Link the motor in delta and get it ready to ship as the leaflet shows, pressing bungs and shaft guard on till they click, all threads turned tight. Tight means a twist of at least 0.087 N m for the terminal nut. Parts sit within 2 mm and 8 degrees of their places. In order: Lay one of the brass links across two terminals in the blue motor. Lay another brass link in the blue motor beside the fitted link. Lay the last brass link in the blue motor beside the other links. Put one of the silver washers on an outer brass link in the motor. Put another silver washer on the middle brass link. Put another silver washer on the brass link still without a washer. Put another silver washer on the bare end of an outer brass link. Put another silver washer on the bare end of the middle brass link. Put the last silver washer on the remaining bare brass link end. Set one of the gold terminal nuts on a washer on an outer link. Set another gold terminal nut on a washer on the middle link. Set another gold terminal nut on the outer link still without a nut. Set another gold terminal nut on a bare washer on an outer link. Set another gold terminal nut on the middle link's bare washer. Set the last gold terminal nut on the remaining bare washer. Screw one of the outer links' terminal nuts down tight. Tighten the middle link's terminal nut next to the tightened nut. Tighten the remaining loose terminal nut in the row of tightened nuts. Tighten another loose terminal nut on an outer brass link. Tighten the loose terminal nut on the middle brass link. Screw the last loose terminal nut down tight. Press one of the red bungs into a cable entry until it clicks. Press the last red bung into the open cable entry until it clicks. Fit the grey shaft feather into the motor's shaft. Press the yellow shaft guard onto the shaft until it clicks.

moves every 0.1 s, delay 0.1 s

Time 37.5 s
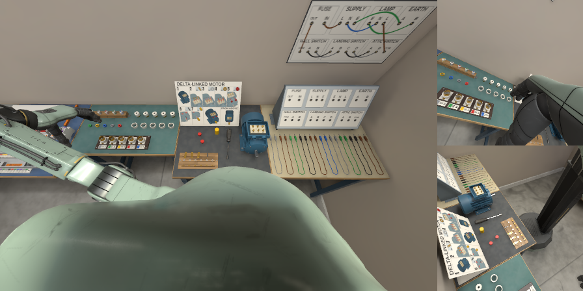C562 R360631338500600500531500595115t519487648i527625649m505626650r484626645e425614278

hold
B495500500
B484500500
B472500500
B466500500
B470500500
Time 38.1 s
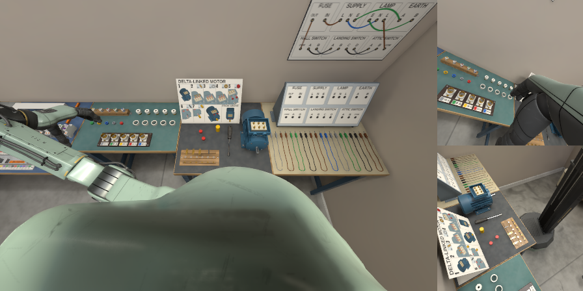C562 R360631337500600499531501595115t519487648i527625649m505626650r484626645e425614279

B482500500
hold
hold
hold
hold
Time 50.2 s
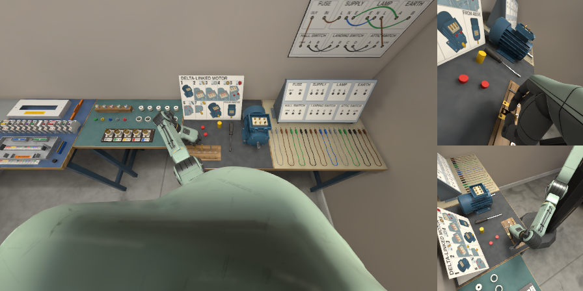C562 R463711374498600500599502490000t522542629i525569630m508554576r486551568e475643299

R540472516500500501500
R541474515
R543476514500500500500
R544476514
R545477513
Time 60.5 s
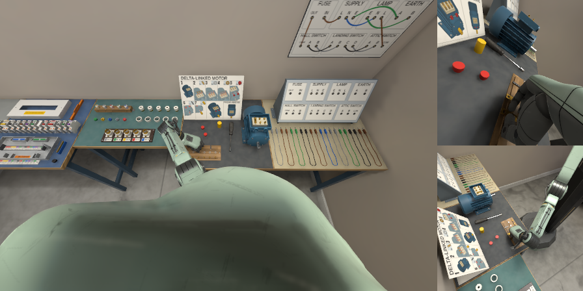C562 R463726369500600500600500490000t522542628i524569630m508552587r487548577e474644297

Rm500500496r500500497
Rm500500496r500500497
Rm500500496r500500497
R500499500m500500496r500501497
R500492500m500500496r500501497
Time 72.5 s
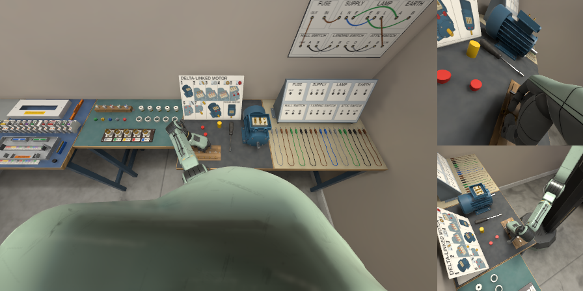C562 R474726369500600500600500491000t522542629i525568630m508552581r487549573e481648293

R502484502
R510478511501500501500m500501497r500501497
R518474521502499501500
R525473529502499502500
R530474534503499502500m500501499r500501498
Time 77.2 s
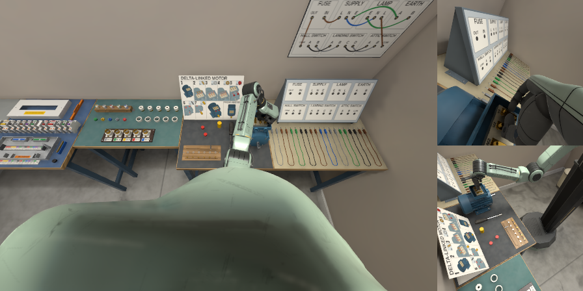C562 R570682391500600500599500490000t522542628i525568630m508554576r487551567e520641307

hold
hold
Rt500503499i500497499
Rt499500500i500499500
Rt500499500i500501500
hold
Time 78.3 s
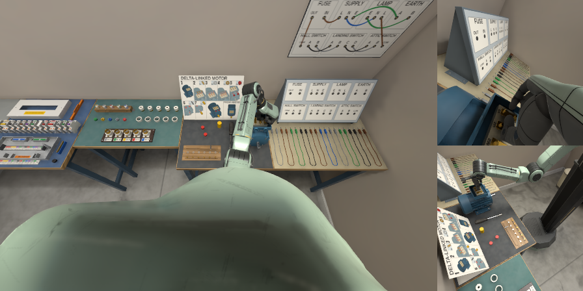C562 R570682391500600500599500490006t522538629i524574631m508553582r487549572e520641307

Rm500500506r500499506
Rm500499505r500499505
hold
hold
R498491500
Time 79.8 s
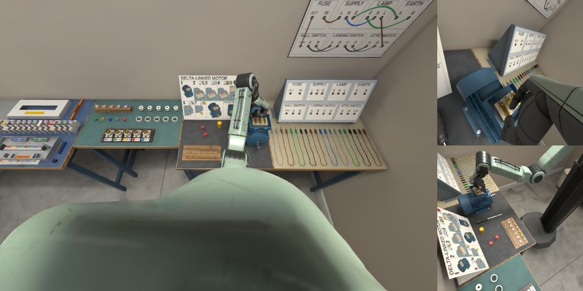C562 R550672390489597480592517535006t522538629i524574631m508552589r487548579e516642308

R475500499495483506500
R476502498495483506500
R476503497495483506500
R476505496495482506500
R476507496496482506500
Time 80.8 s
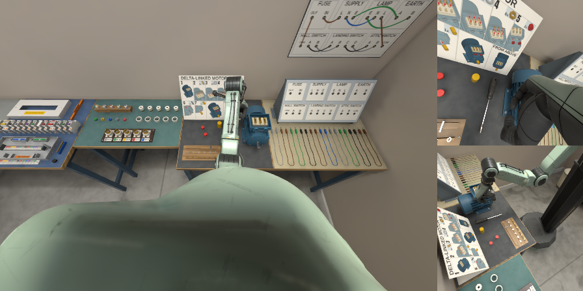C562 R523678385493590457545542579006t522538629i524574631m508552589r487548579e511644305

R477513494498483505500
R477514494499482505500
R477514493499482505500
R478515493499482505500
R478515493500482506500
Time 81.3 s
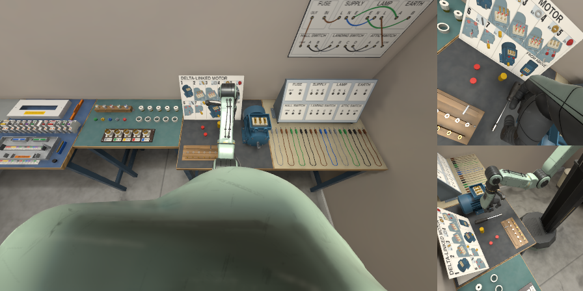C562 R510686381501588452511548587006t522538629i524574631m508552589r487548579e508647301

R478515493500482506500
R478516492500482505500
R478516492501482505500
R478516492501482506500
R479516492501482506500
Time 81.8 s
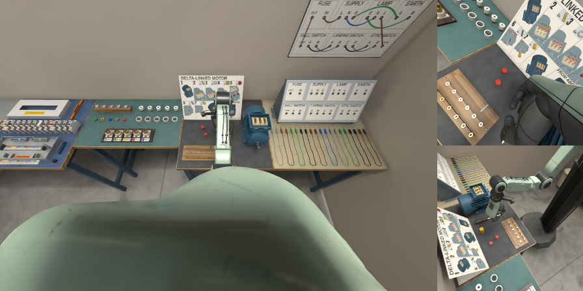C562 R499694377509588454476547585006t522538629i524574631m508552589r487548579e506650296

R479515492502482505500
R479514492502483505500
R479515491502483506500
R479515491503482506500
R479514491503482506500
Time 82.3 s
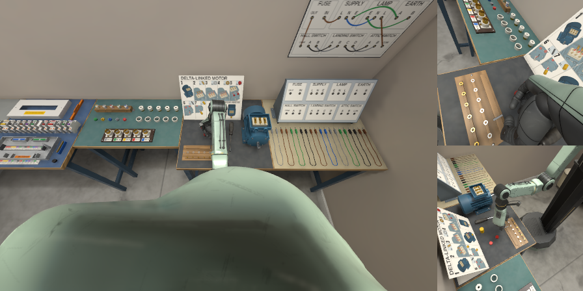C562 R487703373515591461443540572006t522538629i524574631m508552589r487548579e504652292

R479514491504483506500
R479513491504483507500
R479512491504483507500
R479511491505483506500
R479511490505483506500
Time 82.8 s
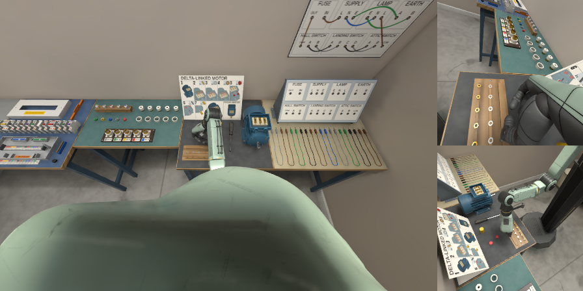C562 R475711369515595474418527551006t522538629i524574631m508552589r487548579e502654288

R479510491505484507500
R480509491506484507500
R480509490506484507500
R479508490506484507500
R479507491507484508500
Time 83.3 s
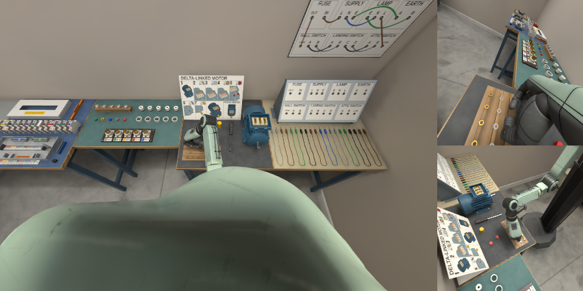C562 R463716364510599489404512524006t522538629i524574631m508552589r487548579e500656283

R480507492507485507500
R483508492505486506500
R488511494503491504500
R492512497502496502500
R496508499501498501500
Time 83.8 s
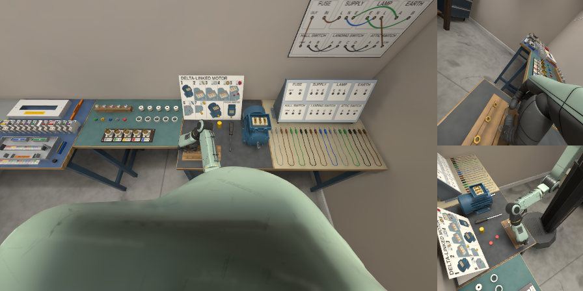C562 R454721361501600500400501502006t522538629i524574631m508552589r487548579e499657281

hold
hold
hold
R497504499
R495508499
R496509500
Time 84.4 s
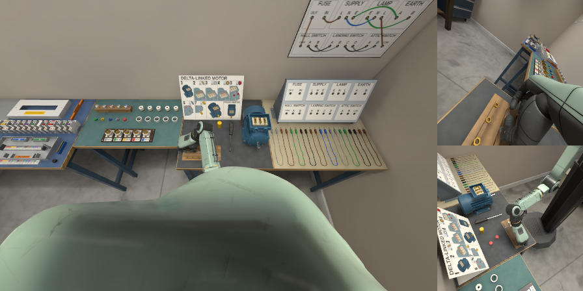C562 R452723361500600500400500500006t522538629i524574631m508552589r487548579e499657281

R498506501
R499503500
hold
hold
Rt500501500i500498500
Rt500505500i500495500
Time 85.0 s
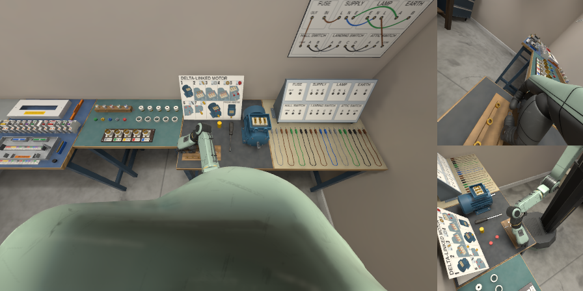C562 R451726360500600500400500500006t522538629i524574631m508552589r487548579e498657282

hold
Ri501495500
Rt500503500i501495500
Ri501495500
Rt500499499i500499499
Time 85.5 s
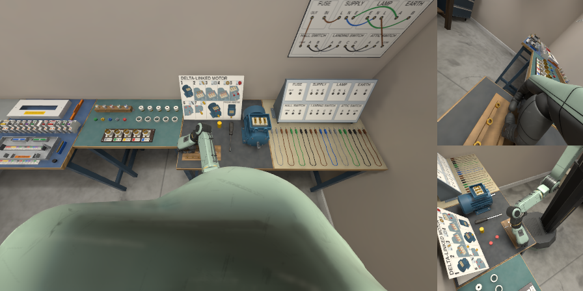C562 R451726361500600500400500500000t522543629i525568631m508552589r487548579e498657282

Rt500502498i500498498m500500497r500501497
Rm500500496r500500496
Rt500504499i500497499
Rm500500496r500500497
Rm500500496r500500497
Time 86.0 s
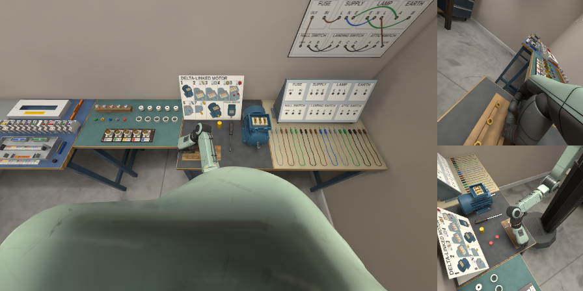C562 R451726360500600500400500500000t522542629i524568631m508552586r487548576e498657282

Rr500501497
R500499500m500501497
R500493500
R502485501500501500500r500501499
R512479504500504500500
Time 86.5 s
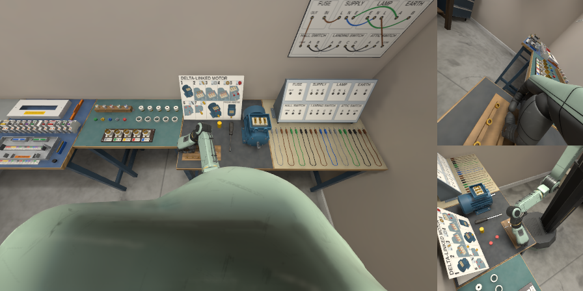C562 R451725360500600500400500500000t522543629i524568631m508553580r487549572e498657282

R524475508499507500500
R535474511499510501500
R541475514500512500500
R543476515500513500500
R544475515500513500500
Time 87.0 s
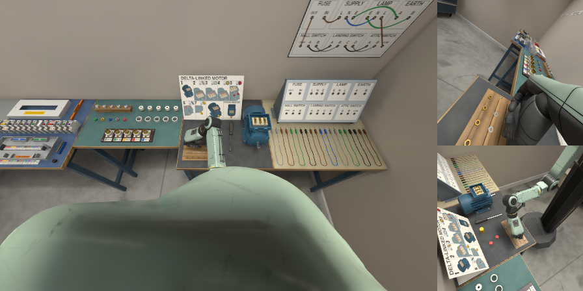C562 R466711365500600500401500515000t522543629i524568631m508553580r487550572e503658280

R544475515500513499500
R544476515499513499500
R544476515499513499500
R544475515500513499500
R544476515500513499500
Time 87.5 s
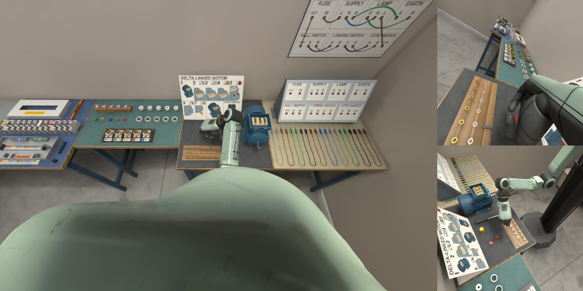C562 R490698373499600500408500540000t522543629i524568631m508553580r487550572e510657282

R544476515500514500500
R545477515500514500500
R545478515500513499500
R545479515500513499500
R546480516500514499500
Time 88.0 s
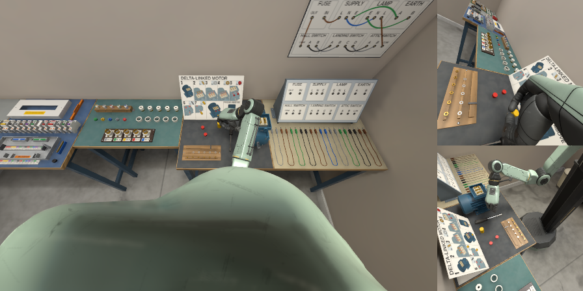C562 R515685382499600500422499562000t522543629i524568631m508553580r487550572e519653288

R547482516500514499500
R547484516500514500500
R548489516500515500500
R548494516500515499500
R543499514500513499500
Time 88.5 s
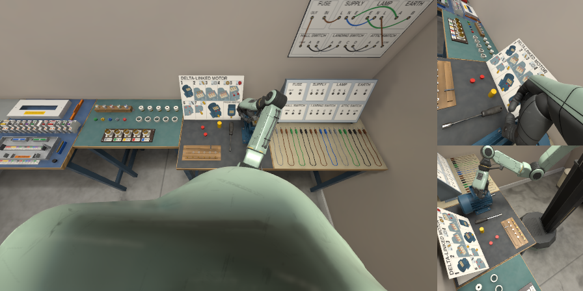C562 R541676391499600500441500581000t522543629i524568631m508553580r487550572e529647296

R535503511500510499500
R520508507501506499500
R507512503
R500509500
hold
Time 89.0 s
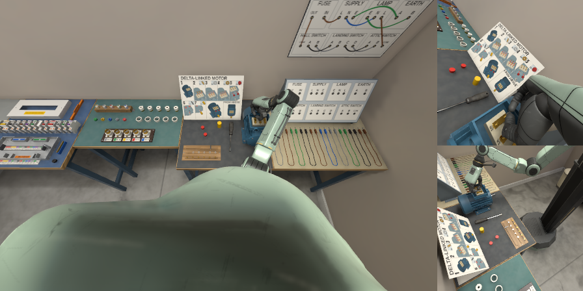C562 R556678396499600500455500589000t522543629i524568631m508553580r487550572e535644298

hold
hold
R499501500
R499502500
R500502500
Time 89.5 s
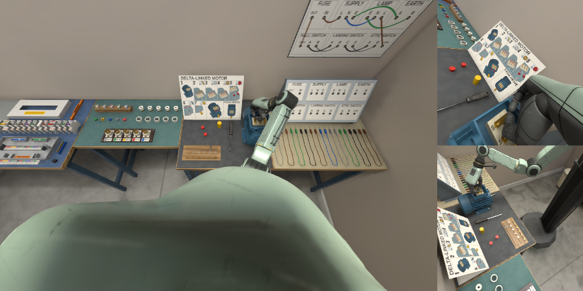C562 R556679396500600500455500589000t522543629i524568631m508553580r487550572e535644298

R500502500
hold
hold
hold
Rt501502499i500498499
Rt500501500i500499500
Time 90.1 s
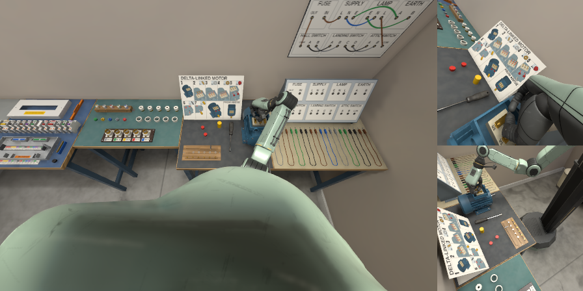C562 R556680396500600500455500589000t522543629i524568631m508553580r487550572e535644298

Rt500499500i500501500
hold
Rt500498500i500502500
Rt500496500i499505500m500499504r500499503
Rt500498500m500499506r500499506
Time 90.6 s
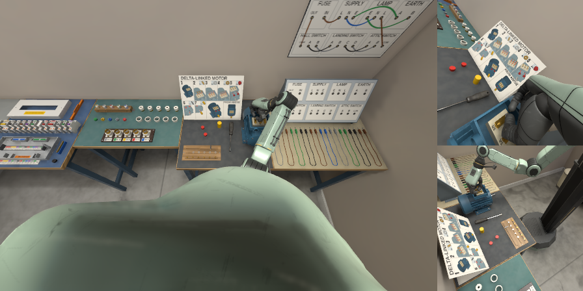C562 R556680396500600500455500589001t522541629i524569631m508553580r487550572e535644298

Rm500500507r500499506
Rm499500505r500499504
Ri500500499r500499503
Rm500500502
Rr500500501
hold
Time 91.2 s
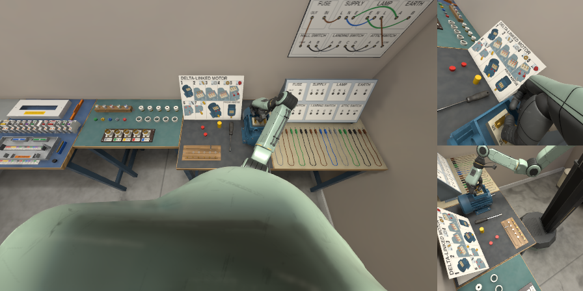C562 R556680396500600500455500589004t522540629i524573630m508552589r487548580e535644298

hold
R499492499t501498499i500501500
R495485498500499500500
R480487493500494500500t500499500
R465494487500488500500
R456502483499485500500
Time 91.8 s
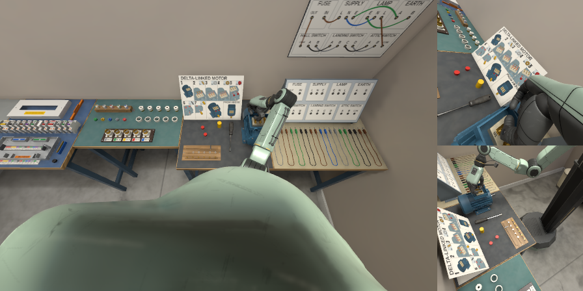C562 R550675393500600500449500586006t522538629i524574630m508552589r487548580e533645297

R453507483499484500500
R454513483500484500500
R455518483500484501500
R456521483499485501500
R457522484499485501500
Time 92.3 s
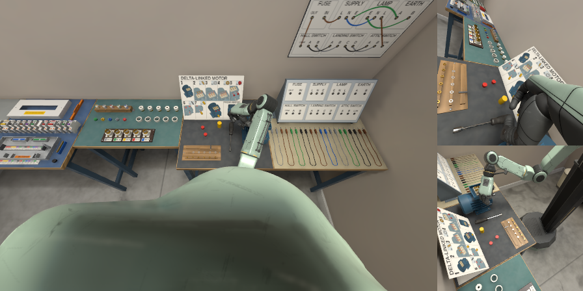C562 R525682384500600500426500567006t522538629i524574630m508552589r487548580e524651291

R457523484500486501500
R458524484500486500500
R459525484500486500500
R459525485500486501500
R459525485500486501500
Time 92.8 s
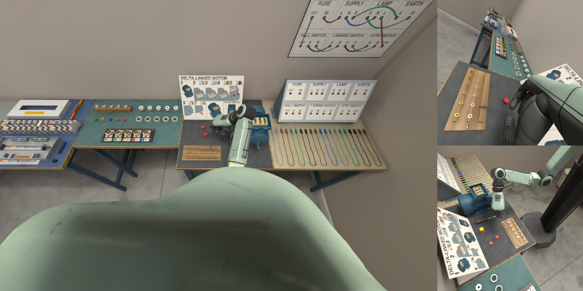C562 R502695375501600500411500545006t522538629i524574630m508552589r487548580e515655284

R459526484500486501500
R459526485500486501500
R460526485500486500500
R460525485500487500500
R460525485500487501500
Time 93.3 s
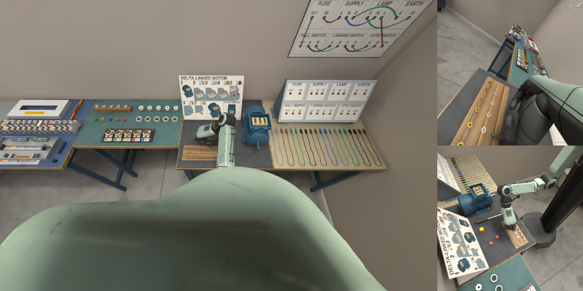C562 R479709367501600500402501519006t522538629i524574630m508552589r487548580e508657280

R463524485500487501500
R468521488500489501500
R479518493500493501500
R490514497
R497508499
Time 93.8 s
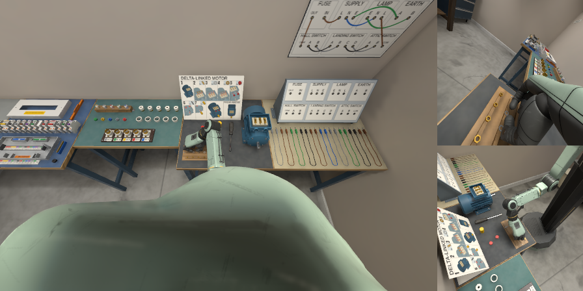C562 R463721360500600500400500500006t522538629i524574630m508552589r487548580e502657281

R500502500
hold
hold
R497504500
R494508500
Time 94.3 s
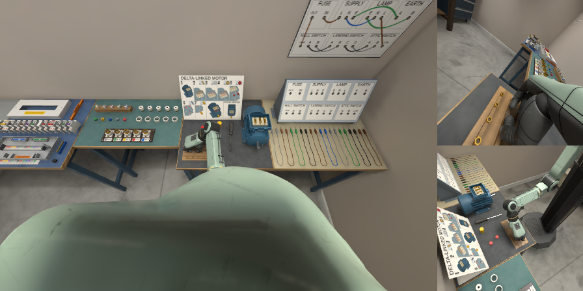C562 R462723360500600500400500501006t522538629i524574630m508552589r487548580e502657281

R495508500
R497506500
hold
hold
R500500500
hold
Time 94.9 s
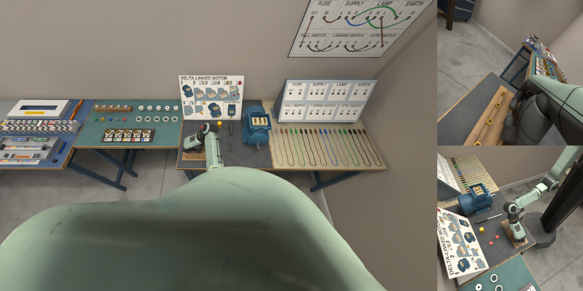C562 R460726360500600500400500501006t522538629i524574630m508552589r487548580e501657281

Rt500502500i500498500
Rt500505500i500495500
Rt500505500
Rt500504500i501495500
Rt500503500i501495500
Rt500503500i501495500
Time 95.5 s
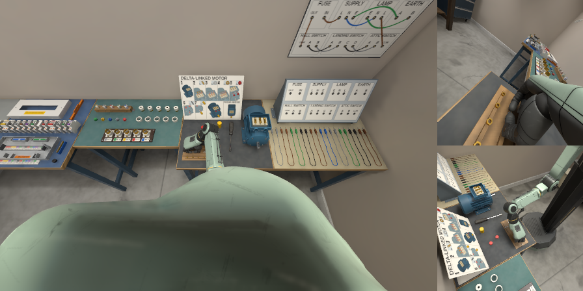C562 R460726361500600500400500501000t522543629i524569631m508552589r487548580e501657281

Rt500500499i500499499
Rt500502498i500498498m500500497r500500497
Rm500499496r500500496
Rt501504498i501496499
Rm500500496r500500496
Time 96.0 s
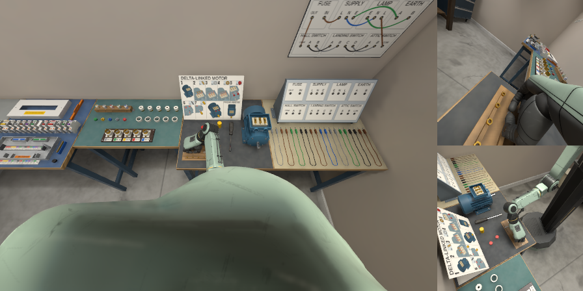C562 R460726360500600500400500501000t522543629i524568631m508552586r487548576e501657281

Rm500500496
Rr500501497
R500499500m500501497r500501498
R500493500
R502486501
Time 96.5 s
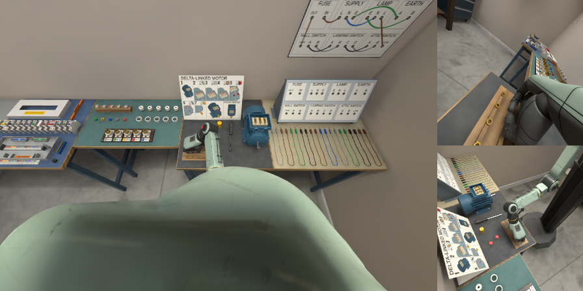C562 R460725360500600500400500501000t522543629i525568632m508553581r487549572e501657281

R512479504500503500500
R523475507500507500500
R534474511500510500500
R541475514500513500500
R543476515500514499500
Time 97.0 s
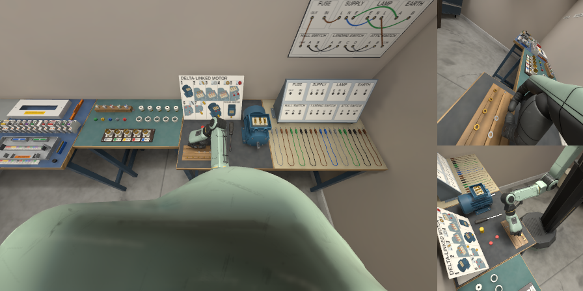C562 R472713365499600500401499513000t522543629i525568632m508553580r487549572e504658280

R543476514499513499500
R543475515499513500500
R543475515500513500500
R543475515500513499500
R543476515500513499500
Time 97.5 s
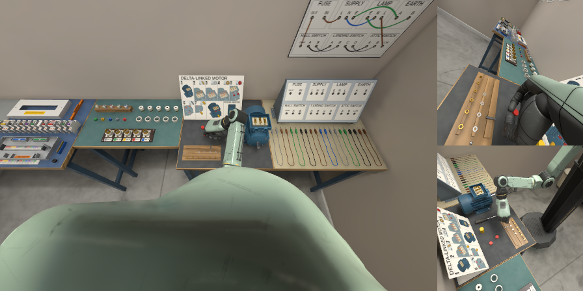C562 R496699372499600500407499538000t522543629i525568632m508553580r487549572e511657282

R543476515500513499500
R543476515500513499500
R544477515500513499500
R545478515500514500500
R545478515500514500500
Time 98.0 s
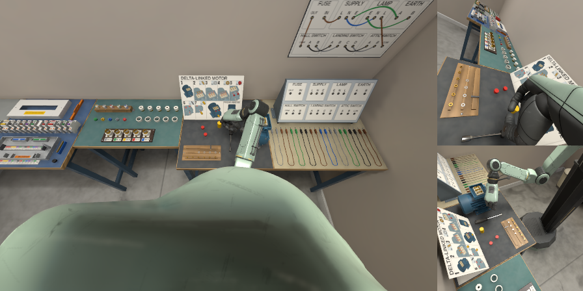C562 R520686381500600500420500560000t522543629i525568632m508553580r487549572e520653288

R545480515500514499500
R545482516500514499500
R546484516500514500500
R547489516500514500500
R547495516500515499500
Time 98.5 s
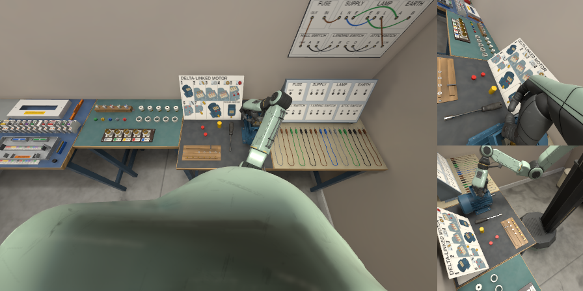C562 R546676390499600500439499579000t522543629i525568632m508553580r487549572e531647295

R543499514500513499500
R534503511500510499500
R519508507501506499500
R506512503501503499500
R500509500
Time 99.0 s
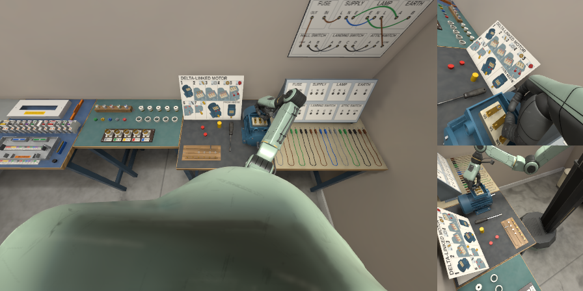C562 R563677396499600500455500589000t522543629i525568632m508553580r487549572e539641300

hold
hold
R500501500
R500502501
hold
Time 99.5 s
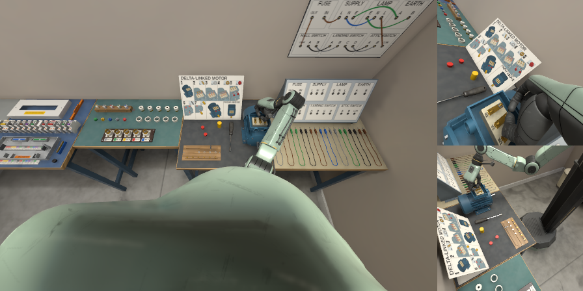C562 R563679396500600500455500589000t522543629i525568632m508553580r487549572e538642299

R499501500
hold
hold
hold
Rt500502500i500498499
Rt500501500i500499500
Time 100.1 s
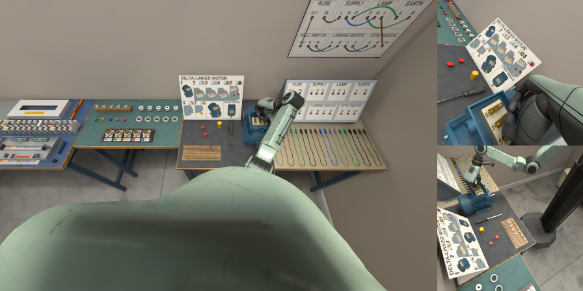C562 R563680396500600500455500589000t522543629i525568632m508553580r487549572e538642299

Rt500499500i500501500
hold
Rt500498500i500502500
Rt500496500i499505500m500499504r500499503
Rt500497499i499504499m500499506r500499505
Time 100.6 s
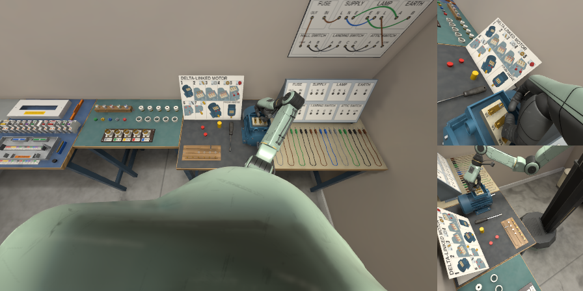C562 R563680396500600500455500589000t522542629i525569632m508553580r487549572e538642299

Rt500499499m500500507r500499506
Rm500500505
Rr500500503
hold
Rm500500501
hold
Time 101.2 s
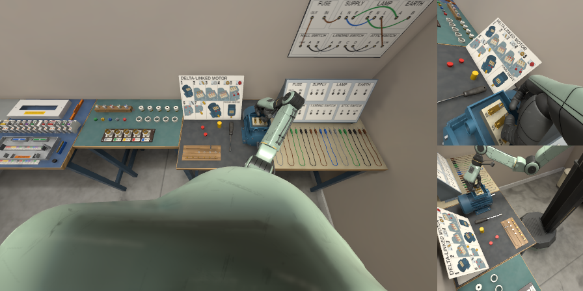C562 R563680396500600500455500589003t522540628i524573631m508552589r487548579e538642299

hold
R499491499500499500500t500498501i500502500
R494484497500497500500
R477487492500492500500
R459496485500487500500
R451505481500484500500
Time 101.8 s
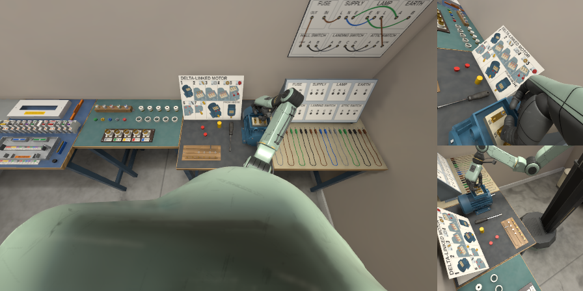C562 R556675393500600500448500585006t522538629i524575631m508552589r487548579e537642299

R450511481499482500500
R452517481499483500500
R453521482499483501500
R453524482500483501500
R454526482500484501500
